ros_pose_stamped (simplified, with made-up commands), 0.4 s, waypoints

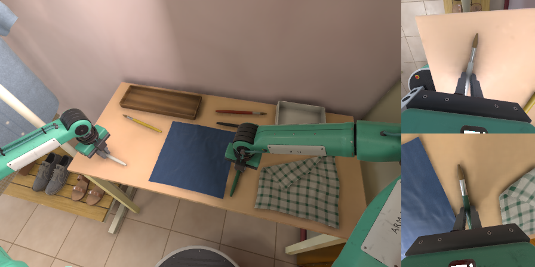R 501 -167 13, 1 0 -100, -32 -95 0, 12. L 544 362 14, -1 0 -100, 91 -41 0, 11. Base. Camera 173 -84 751, 54 8 -84, 6 -100 -6
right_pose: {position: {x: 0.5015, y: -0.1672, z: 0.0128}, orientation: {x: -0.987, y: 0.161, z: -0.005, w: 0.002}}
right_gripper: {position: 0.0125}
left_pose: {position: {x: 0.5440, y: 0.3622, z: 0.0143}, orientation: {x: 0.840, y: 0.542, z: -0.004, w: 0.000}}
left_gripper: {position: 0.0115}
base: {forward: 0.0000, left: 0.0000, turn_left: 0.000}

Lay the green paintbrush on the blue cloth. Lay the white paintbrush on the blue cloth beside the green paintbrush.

right_pose: {position: {x: 0.5093, y: -0.1422, z: 0.0557}, orientation: {x: -0.988, y: 0.152, z: -0.004, w: 0.000}}
right_gripper: {position: 0.0000}
left_pose: {position: {x: 0.5437, y: 0.3618, z: 0.0148}, orientation: {x: 0.840, y: 0.543, z: -0.003, w: 0.001}}
left_gripper: {position: 0.0001}
base: {forward: 0.0000, left: 0.0001, turn_left: 0.000}
